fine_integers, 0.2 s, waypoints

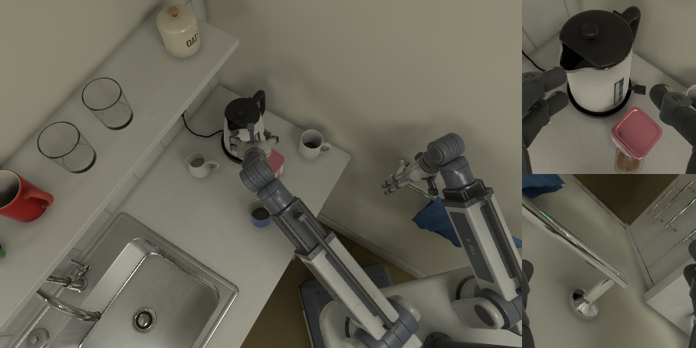R 429 -73 1082, 0 0 -100, 0 100 0, 126, tips 0 -75 146, 12 74 147, -12 74 147. L 644 383 1200, 77 -10 -63, -13 -99 -1, 70, tips 0 44 145, 12 -43 146, -12 -43 147. Camera 143 467 2137, 37 -8 -93, -23 -97 0
42918,-7287,108172,-2,-31403,18,12610,0,-7487,14559,1151,7361,14675,-1152,7361,14675,64388,38258,119954,27887,-1841,13209,6963,0,4383,14538,1152,-4280,14642,-1151,-4302,14694

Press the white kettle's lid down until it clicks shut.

42941,-7293,108143,0,-31414,12,12610,0,-7487,14560,1152,7360,14675,-1151,7360,14675,62837,38480,120201,27899,-1849,13152,7028,0,4364,14556,1152,-4304,14632,-1152,-4324,14685
